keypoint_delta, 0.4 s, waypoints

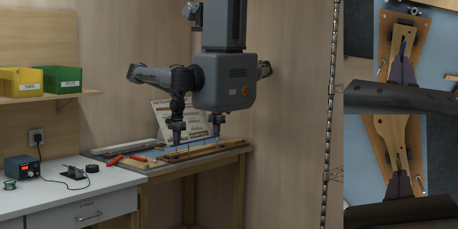R 273 594 2916, 0 100 0, 70 0 -71, 6. L 34 594 2680, 0 100 0, -70 0 71, 6. Base. Camera 1588, 0 16 99, 100 -1 0

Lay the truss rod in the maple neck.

R500535500504500497496500505 L500535499505500498497500505 B500500500
